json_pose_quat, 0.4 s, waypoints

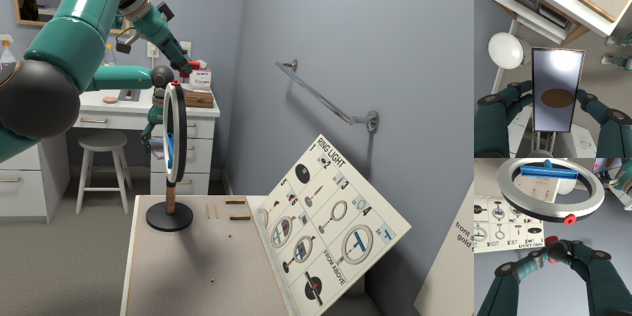R 605 -163 1201, 69 8 -71, 7 98 17, 9, tips 0 -11 143, 12 15 146, -12 15 146. L 673 147 857, 0 -1 -100, -100 -5 0, 64, tips 0 44 146, 12 -37 147, -12 -38 146. Base. Camera 284 -869 1372, 51 74 -44, 85 -52 12
{"right": {"position": [0.605, -0.163, 1.201], "rotation": [0.371, 0.063, 0.924, 0.069], "gripper": 0.009, "thumb": [0.000, -0.011, 0.143], "index": [0.012, 0.015, 0.146], "middle": [-0.012, 0.015, 0.146]}, "left": {"position": [0.673, 0.147, 0.857], "rotation": [0.003, 0.725, -0.689, 0.004], "gripper": 0.064, "thumb": [0.000, 0.044, 0.146], "index": [0.012, -0.037, 0.147], "middle": [-0.012, -0.038, 0.146]}, "base": [0.000, 0.000, 0.000]}

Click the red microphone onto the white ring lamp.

{"right": {"position": [0.602, -0.128, 1.200], "rotation": [0.385, 0.093, 0.917, 0.043], "gripper": 0.000, "thumb": [0.000, 0.018, 0.125], "index": [0.012, -0.015, 0.130], "middle": [-0.012, -0.017, 0.129]}, "left": {"position": [0.673, 0.146, 0.858], "gripper": 0.049, "thumb": [0.000, 0.016, 0.140], "index": [0.012, -0.017, 0.143], "middle": [-0.012, -0.017, 0.142]}}
